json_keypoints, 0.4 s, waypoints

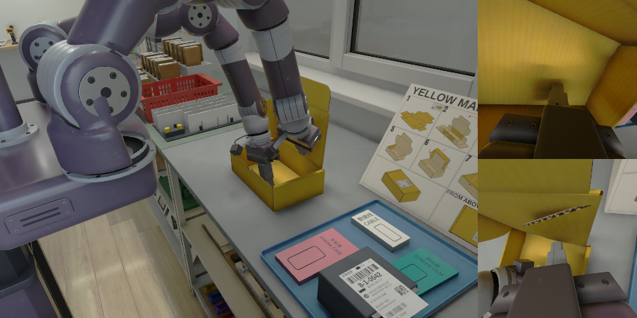R 559 -63 903, 53 35 -77, 30 -93 -21, 0. L 479 -8 795, 0 -28 -96, -1 -96 28, 0. Base. Camera -6 -657 1323, 45 75 -48, 84 -55 -6
{"right": {"points": [496.3, -105.4, 996.2, 556.4, -53.9, 905.5, 562.5, -72.4, 901.2]}, "left": {"points": [479.0, 25.0, 910.6, 478.9, -18.0, 798.1, 479.1, 1.2, 792.5]}, "base": [0.0, 0.0, 0.000]}

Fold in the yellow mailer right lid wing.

{"right": {"points": [501.2, -105.4, 996.0, 563.3, -55.5, 905.6, 569.0, -74.2, 901.5]}, "left": {"points": [478.7, 24.6, 903.8, 478.7, -18.1, 791.3, 478.9, 1.1, 785.7]}, "base": [0.0, 0.1, 0.000]}
